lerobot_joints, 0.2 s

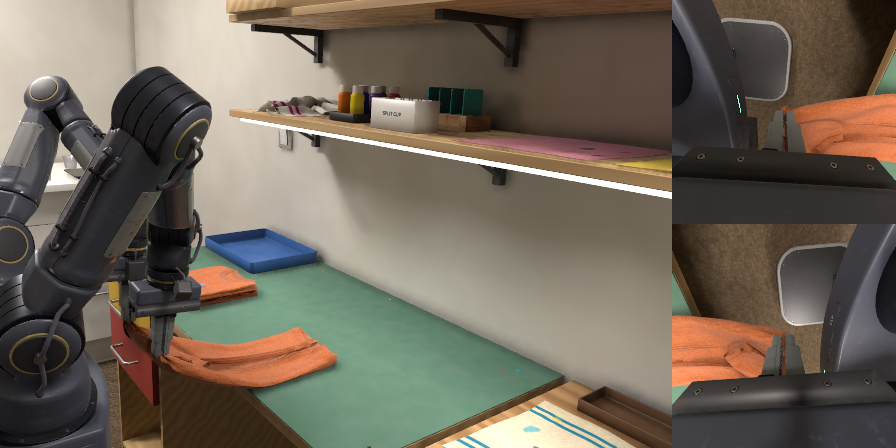R joints 10 23 44 133 -35 49 -28, 268 -86 139, -9 9 -99, -100 -1 9, 4. L joints 20 30 58 133 -43 54 -20, 267 83 140, -9 -9 -99, 100 -1 -9, 3. Torso joints 522. Base. Camera -74 -1041 615, 58 78 -24, 81 -59 4
{"right_j1.pos": 10.5, "right_j2.pos": 23.3, "right_j3.pos": 44.1, "right_j4.pos": 133.0, "right_j5.pos": -35.2, "right_j6.pos": 48.9, "right_j7.pos": -28.5, "right_grip.pos": 4, "left_j1.pos": 20.4, "left_j2.pos": 29.5, "left_j3.pos": 57.5, "left_j4.pos": 132.6, "left_j5.pos": -42.5, "left_j6.pos": 54.1, "left_j7.pos": -20.4, "left_grip.pos": 2, "t1.pos": 522.1, "forward.pos": 0.0, "left.pos": 0.0, "turn_left.pos": 0.0}

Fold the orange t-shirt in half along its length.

{"right_j1.pos": 10.7, "right_j2.pos": 22.5, "right_j3.pos": 44.9, "right_j4.pos": 133.6, "right_j5.pos": -33.7, "right_j6.pos": 49.2, "right_j7.pos": -28.8, "right_grip.pos": 1, "left_j1.pos": 20.3, "left_j2.pos": 29.3, "left_j3.pos": 58.1, "left_j4.pos": 133.0, "left_j5.pos": -41.4, "left_j6.pos": 54.6, "left_j7.pos": -20.5, "left_grip.pos": 0, "t1.pos": 522.1, "forward.pos": 0.1, "left.pos": 0.0, "turn_left.pos": 0.0}
